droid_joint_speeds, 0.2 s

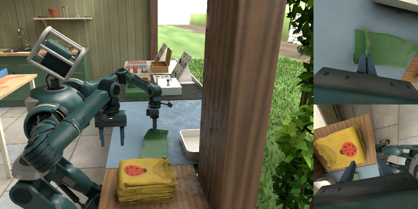R joints 120 75 -85 125 -63 112 -34, 305 -305 1003, 0 0 -100, -100 0 0, 60. L joints 104 31 -104 91 108 -76 50, 492 100 863, -2 -16 -99, -11 -98 16, 3. Torso joints 264. Base. Camera 403 -1181 1454, 7 94 -33, 100 -8 -1

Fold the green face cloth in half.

[0.00, 0.00, 0.00, 0.00, 0.00, 0.00, 0.01, 0.45, 0.14, -0.20, 0.04, -0.07, 0.07, -0.17, 0.19, 0.97, 0.002, 0.000, 0.000, 0.00]
